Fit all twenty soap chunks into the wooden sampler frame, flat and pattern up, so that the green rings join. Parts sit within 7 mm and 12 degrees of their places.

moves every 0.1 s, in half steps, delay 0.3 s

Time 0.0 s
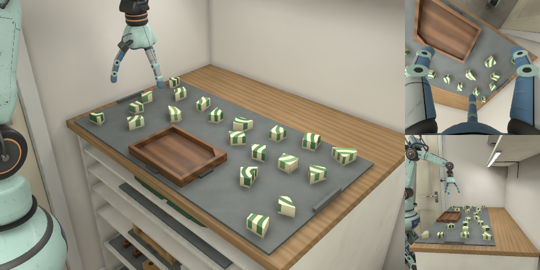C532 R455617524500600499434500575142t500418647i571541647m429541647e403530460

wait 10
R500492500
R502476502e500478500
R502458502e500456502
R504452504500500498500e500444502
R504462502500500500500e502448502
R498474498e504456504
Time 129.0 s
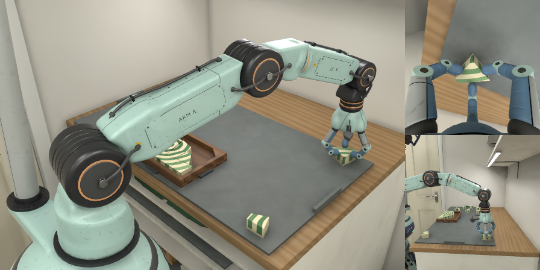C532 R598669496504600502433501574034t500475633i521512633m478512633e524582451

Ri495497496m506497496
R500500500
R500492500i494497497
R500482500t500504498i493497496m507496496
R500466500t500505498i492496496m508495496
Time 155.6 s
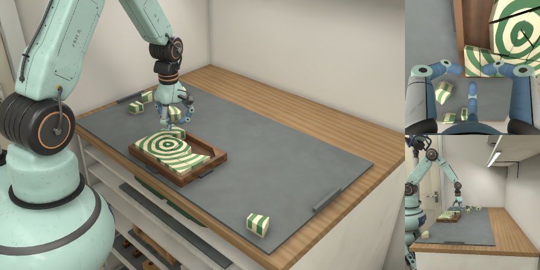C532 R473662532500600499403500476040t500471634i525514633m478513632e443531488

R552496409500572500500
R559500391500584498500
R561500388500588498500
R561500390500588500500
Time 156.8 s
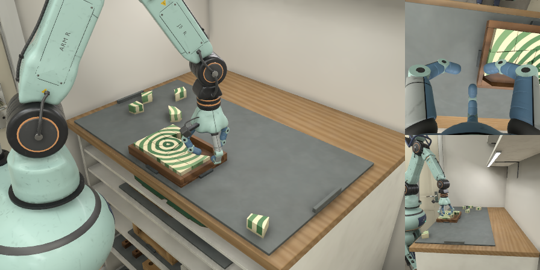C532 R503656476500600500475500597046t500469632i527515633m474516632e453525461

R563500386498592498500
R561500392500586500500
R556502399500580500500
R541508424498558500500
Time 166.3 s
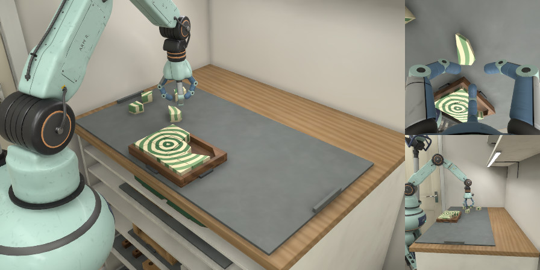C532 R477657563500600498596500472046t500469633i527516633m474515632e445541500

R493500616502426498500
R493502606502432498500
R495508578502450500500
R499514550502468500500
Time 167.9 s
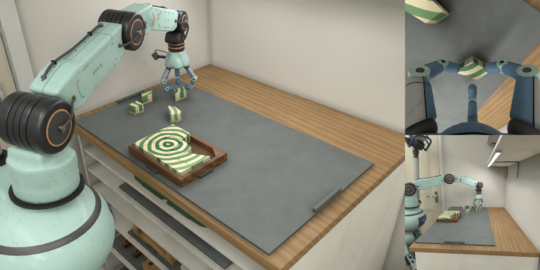C532 R475667605500600499580501560050t500467634i529517634m472516633e444584527

hold
hold
Rt500512498i490494499m510494499
R500502502
Rm506496499
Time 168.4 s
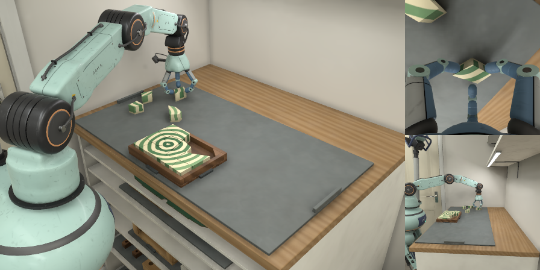C532 R475669605501600500580500560050t500467634i529517634m472516633e444584527

Rt500502499i498499499m502499499
Rt500504497i495498496m506497496
Rt500507496i491496494m510495494
Rt500509496i488495493m513493493
R500498500t500509496
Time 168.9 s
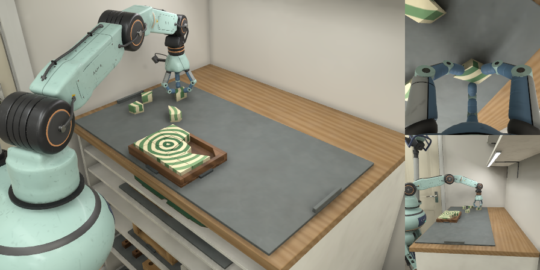C532 R475669605501600500580500560036t500475633i523512634m476513634e444584527

R500492500
R500482500t500507496
R500466500i487497494m513492492
R500454496
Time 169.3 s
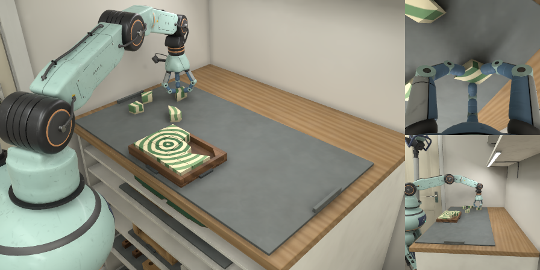C532 R475669605501600500580500560035t500477633i523511633m477514633e444584527

R503448482500498500500
R506448460498494500500
R511466425500490500500
R515490395500486502500i487498493m513493492
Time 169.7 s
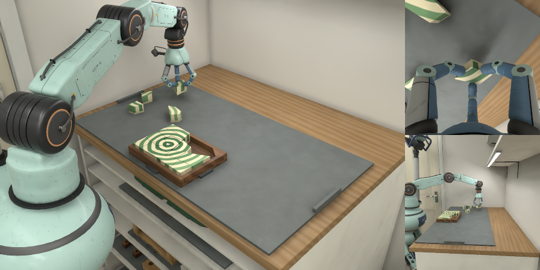C532 R475661605501600500580499560035t500477633i523511633m476514634e444581526

R517498379498484502500
R518500371498484500500
R516500371498484500500i487499494
R516500371498484500500
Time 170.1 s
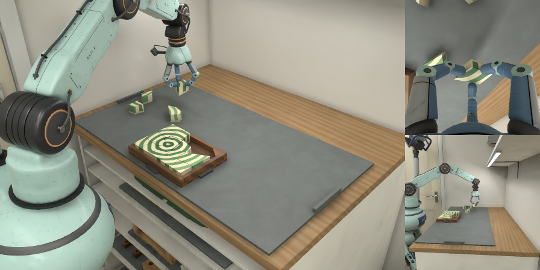C532 R478655586500600500575500567034t500478632i523511633m476513634e445560516

R518500373498482500500
R518500373498482502500
R518502371498484502500
R520502371498484500500t500504498i487499494
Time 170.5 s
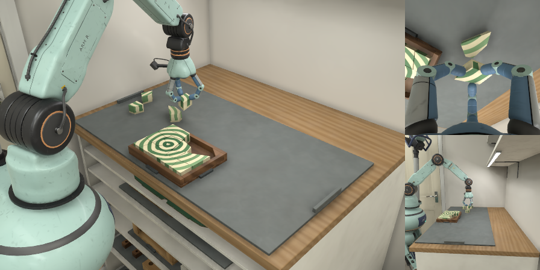C532 R481655558501600500566499575034t500478632i522512633m476513634e446541500

R520500373498484500500
R517500383498484500500
R511508415496488500500
R507516446496494500500i487500494m515494491
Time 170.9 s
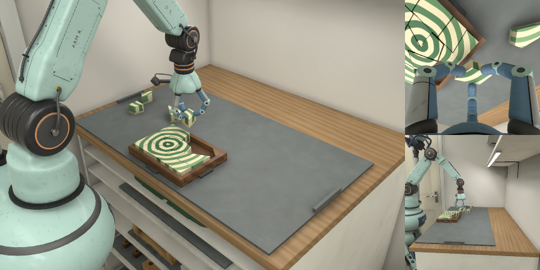C532 R485655530500600501555499583034t500478632i522512633m475513634e446531485

R503512476498498500500
hold
R500500500t500503499i487499494
Rm516494491
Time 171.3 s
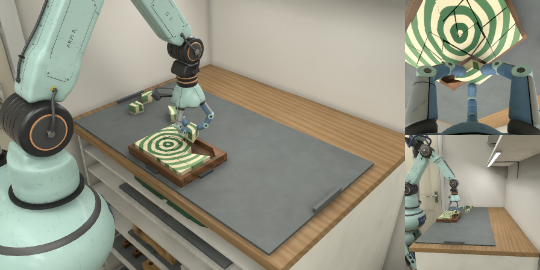C532 R487657513500600500549500587034t500478632i522512633m475513634e447527476

hold
R498500502500504496500
R496500504502510492500
R494500504504512492500
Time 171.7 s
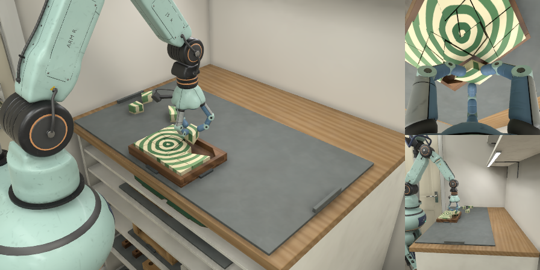C532 R487658513500600500549500587034t500478632i522513633m475513634e447527476

R494500504504512492500m516495490
R496502502
R498504500
R502506500
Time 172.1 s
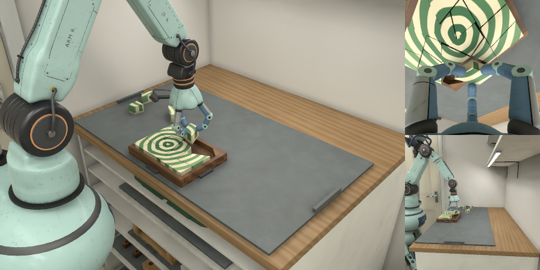C532 R486658514505600502555496584034t500478632i522513633m475513634e445526476

R502506500m517495490
R500508500
R498508500t500502499
R500508500
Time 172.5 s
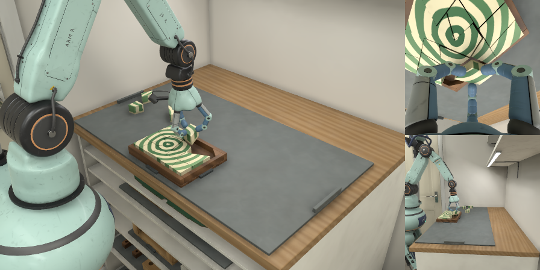C532 R486659514506600502556495582034t500479632i522513633m475514633e445526476

R500506498
R498504496
R496504494
R496504494
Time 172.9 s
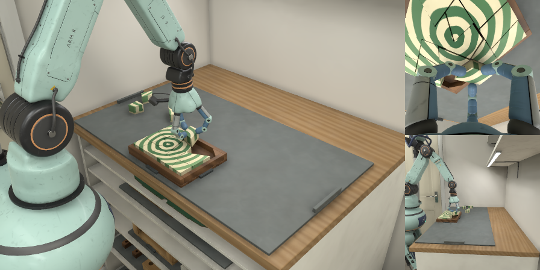C532 R486660514506600502556495583034t500479632i522512633m475514633e446527477

R498504498
R500506500
R500508500
R500508500
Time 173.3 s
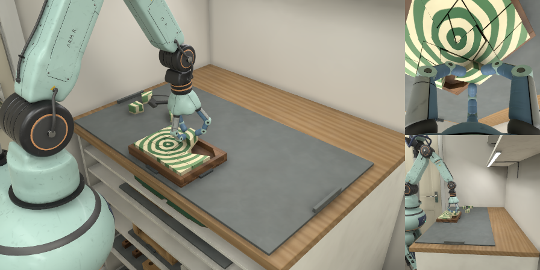C532 R486661513506600502556495583034t500479632i522512633m475514633e446527477

R500508500
R500510500
R500510502
R500510502
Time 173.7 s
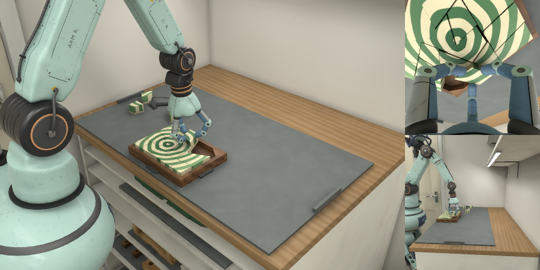C532 R486663513506600502556495583034t500479632i522512633m475514633e447528478

R500508502
R498504502
Ri487498494
R500500500
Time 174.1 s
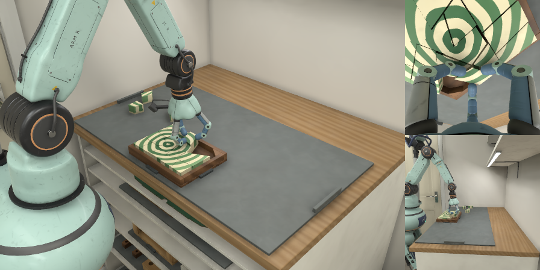C532 R486665513506600502556495582034t500479632i522512633m475514633e448529479

hold
Rm516495491
hold
Rt500501500i493499497m509497496
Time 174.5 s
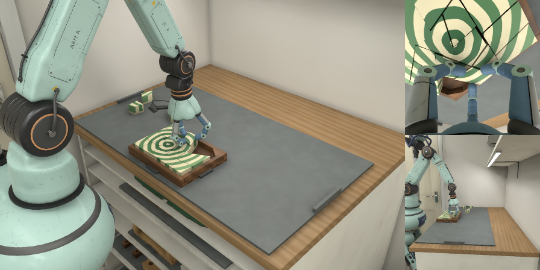C532 R485665513506600502556495583034t500479632i523512633m476514633e448529479

R500498500t500501500i499500500m501500500
R500494500t500498500i502501500m498501500
R500490500t500495500i504502500m496502500
R500482500t500491500i506504499m494504502
R500468500t500492500i504503500m498501500
R494464508500504500500
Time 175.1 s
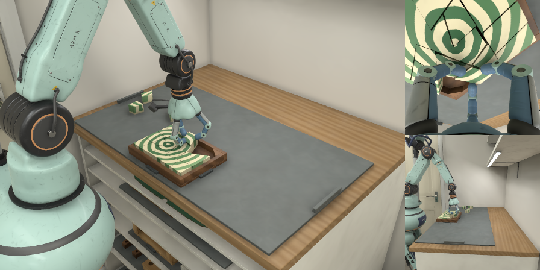C532 R485665513506600502556495583035t500478633i523512633m475514633e448529479

R483472521500514500500i500501500
R467484546500526502500t500499500
R447494575502542504500
R430498596502556504500
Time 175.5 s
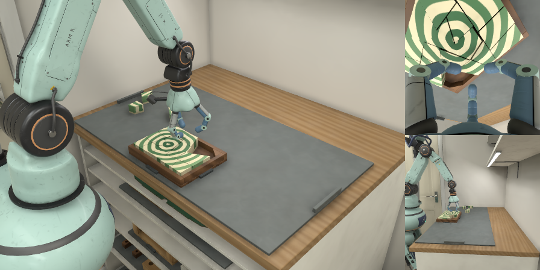C532 R484658514507600502558494581047t500469633i528515633m472516633e445526476

R423500605502562504500
R419500609504564506500
R417502611504564506500
R419500609502562506500
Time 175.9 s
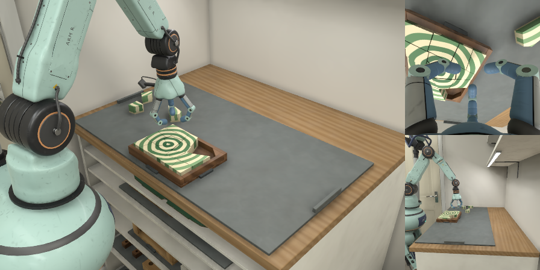C532 R472657531506600500582495557047t500469633i527516633m472516633e440527482

R419500609502564504500
R421500609502564504500
R423500603502560504500
R434504588502552504500
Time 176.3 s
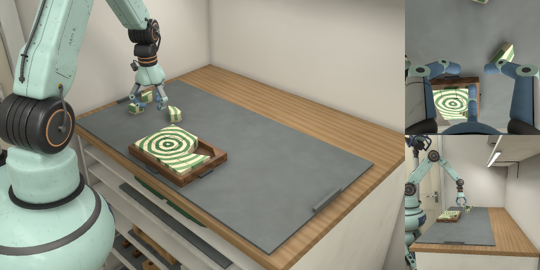C532 R455657555503600499599497512047t500468633i527516633m472516633e434533495

R452512563502538502500
R474514534502522502500
R491508513
hold
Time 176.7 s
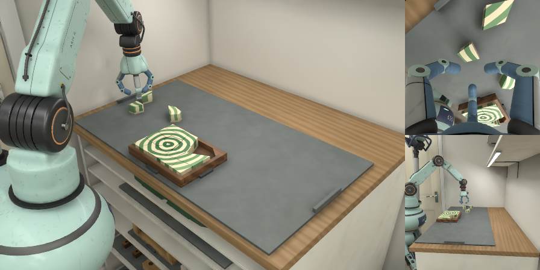C532 R440657576501600498596499471047t500468633i527516633m472516633e428541507

R500500500
R500500500500500500500
hold
R500506500
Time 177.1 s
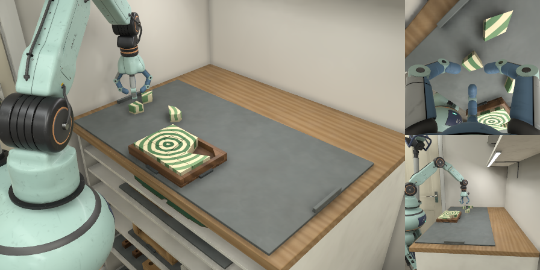C532 R438659579500600499593499464047t500468633i527516633m472516633e427544511

R500516498
R500528498
R500536500
R500536500
R500528500
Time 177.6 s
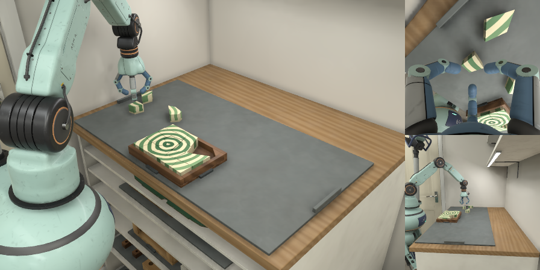C532 R438661578500600498593499464047t500468633i527516633m472516633e427545511

R500516498
R500508498
hold
hold
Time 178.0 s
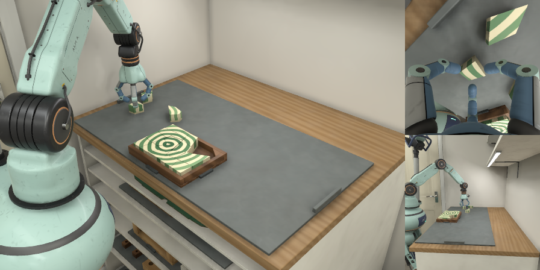C532 R438667578500600498593499464047t500468633i527516633m472516633e427548514

hold
Rt500510500i490495500m509495500
Rt500511500i489494500m510495500
Ri490494500m511494500
Rt500499500m505497499
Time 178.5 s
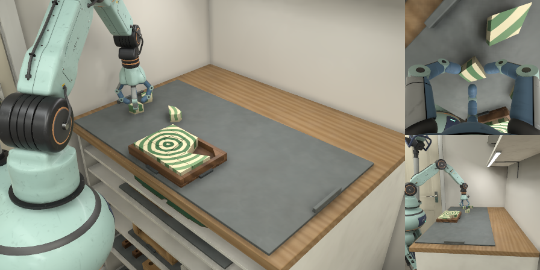C532 R438669578500600498593499464047t500469633i527516633m473516633e427549514

R500502500t500501498i497498497m504497497
Rt500504496i493497495m507495494
R500502502t500508495i491495493m510494492
hold
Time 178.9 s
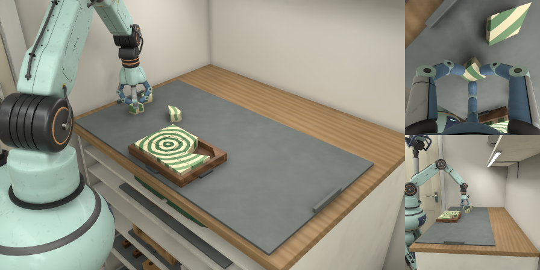C532 R438668578500600498593499464031t500475634i519511634m480512635e427549514

R500492500t500508496m511493493
R500482500
R500466500
R502454496500498500500
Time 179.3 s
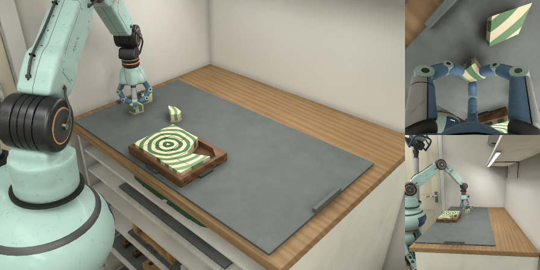C532 R438669578500600498593499464031t500475632i519511632m479512633e427549514

R511448485500488500500
R524450465500474500500
R546468437500454500500
R564490410500436500500
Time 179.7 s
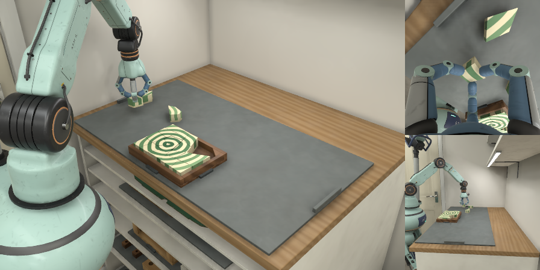C532 R438661578500600499594499466031t500475633i519511632m479512633e427545512

R573498396500426500500
R577500393500422498500
R579500391500418498500
R579500389498418498500
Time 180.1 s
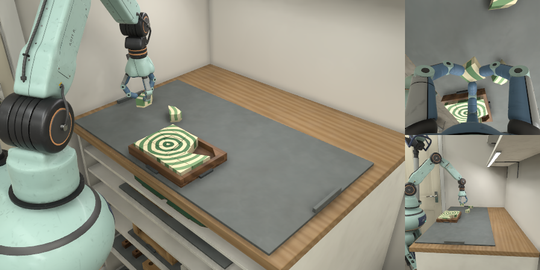C532 R449655562500600500600500504031t500475633i519511632m479512633e430536501

R579500389498418498500
R579502389498418500500
R579500389498420500500i492494495m511492492
R579500391498420498500
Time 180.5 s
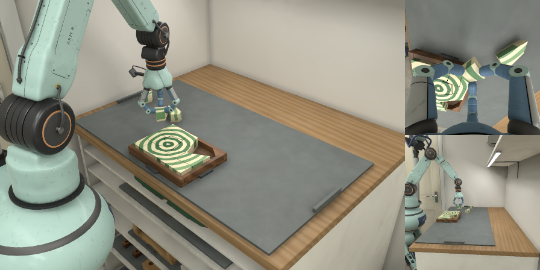C532 R466655538500600501580499561031t500475633i519511632m479512633e437529488

R577500393496420498500
R570502404496428498500
R553510427498446498500
R535516452498464498500
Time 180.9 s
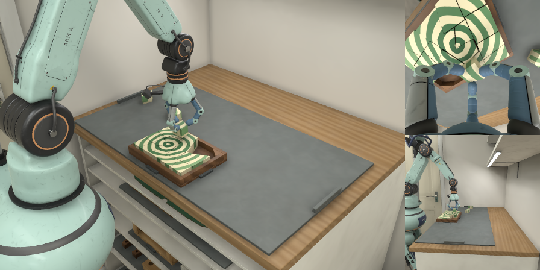C532 R482655514499600501530499595031t500475633i519511632m479512633e443525476

R515510479
R506504494498494500500
R502500500
Rt500509495i493494496m510491493
